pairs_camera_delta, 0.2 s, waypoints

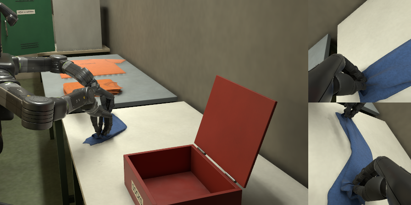R -237 132 1596, 1 95 30, 52 -26 81, 0, tips 15 40 125, 22 52 126, 4 50 125, -13 47 121, -28 49 110. L -239 48 1870, 1 95 30, -90 14 -41, 0, tips 15 -40 126, 23 -52 126, 5 -51 126, -12 -47 122, -27 -49 109. Base. Camera 620, -1 -95 -30

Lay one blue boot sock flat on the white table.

R: position x=-1 y=+4 z=+1 rotation rx=+0.0 ry=-0.1 rz=+0.1 thumb thumb_x=+2 thumb_y=+20 thumb_z=-8 index index_x=-2 index_y=-13 index_z=-5 middle middle_x=+0 middle_y=-4 middle_z=-3 ring ring_x=+0 ring_y=+0 ring_z=+0 little little_x=+0 little_y=+0 little_z=+0 | L: position x=-1 y=+7 z=+2 rotation rx=+0.0 ry=+0.0 rz=+0.1 grip=+1 thumb thumb_x=+3 thumb_y=-24 thumb_z=-9 index index_x=-3 index_y=+14 index_z=-6 middle middle_x=+0 middle_y=+7 middle_z=-3 ring ring_x=+0 ring_y=+0 ring_z=+0 little little_x=+0 little_y=+0 little_z=+0 | base forward=+0 left=+0 turn_left=+0.0
